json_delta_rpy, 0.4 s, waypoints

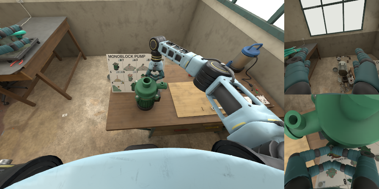R 538 -120 189, -30 2 -95, 27 96 -7, 3, tips 19 -10 109, 19 9 109, -19 7 108, -19 -6 108. L 477 426 527, 100 4 -7, 3 -99 -14, 112, tips 19 66 131, 19 -66 131, -19 -66 131, -19 66 131. Base. Camera 122 -4 675, 53 -4 -84, -8 -100 0

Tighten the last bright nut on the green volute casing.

{"right": {"position": {"x": -9.0, "y": -12.2, "z": 1.6}, "rotation": {"roll": -13.1, "pitch": -4.9, "yaw": -45.4}, "grip": 0.00, "thumb": {"thumb_x": 0.0, "thumb_y": 6.1, "thumb_z": -3.9}, "index": {"index_x": 0.0, "index_y": -7.1, "index_z": -4.5}, "middle": {"middle_x": 0.0, "middle_y": -6.2, "middle_z": -4.1}, "ring": {"ring_x": 0.0, "ring_y": 6.3, "ring_z": -4.0}}, "left": {"position": {"x": 0.5, "y": -0.2, "z": -0.1}, "index": {"index_x": 0.0, "index_y": -0.1, "index_z": 0.0}, "middle": {"middle_x": 0.0, "middle_y": -0.1, "middle_z": 0.0}}}
